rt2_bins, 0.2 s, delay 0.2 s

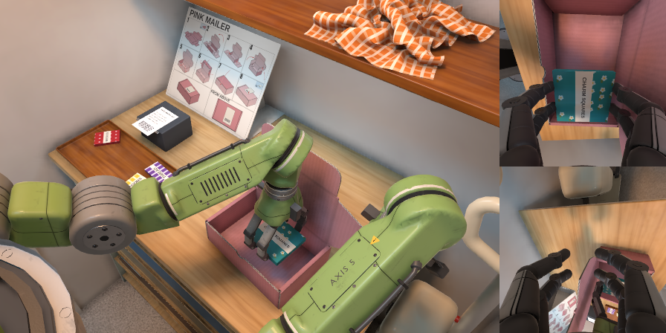R 584 -228 991, 38 23 -90, -92 8 -37, 36, tips 18 -26 147, 18 26 146, -18 26 147, -18 -26 147. L 518 -51 906, -1 1 -100, 100 -7 -1, 82, tips 18 50 147, 18 -48 147, -18 -48 146, -18 49 147. Base. Camera 146 -325 1580, 51 48 -71, 68 -73 0

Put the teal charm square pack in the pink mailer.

0 128 128 128 128 128 128 182 128 128 128 128 128 128 128 128 128 128 128 128 130 127 104 128 128 128 119 128 128 128 128 128 128 128 128 128 128 128 128 128 128 128
